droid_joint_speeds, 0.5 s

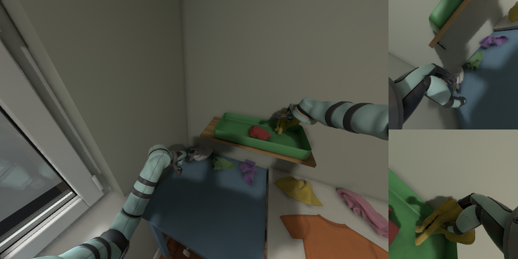R joints 110 41 -120 54 -126 36 -109, 770 -231 1164, 46 -8 -88, 87 -15 47, 20, tips 13 23 104, 18 56 105, 3 56 105. L joints 24 16 0 110 49 -98 32, 529 218 963, 17 -4 -98, -96 22 -17, 40, tips 13 -13 104, 18 -65 105, 4 -66 105. Torso joints 306. Base. Head 17 29. Camera 116 27 1457, 80 26 -53, 30 -96 -2

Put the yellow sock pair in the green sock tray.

[-0.07, -0.02, -0.01, 0.03, -0.15, -0.01, 0.17, 0.76, 0.000, 0.000, 0.000, 0.000, 0.000, 0.000, 0.000, 0.000, 0.000, 0.00, 0.00, 0.00, 0.00, 0.00, 0.00, 0.00, 0.51, 0.000, 0.000, 0.000, 0.000, 0.000, 0.000, 0.000, 0.000, 0.000, 0.000, 0.000, 0.000, 0.000, 0.00, 0.00]
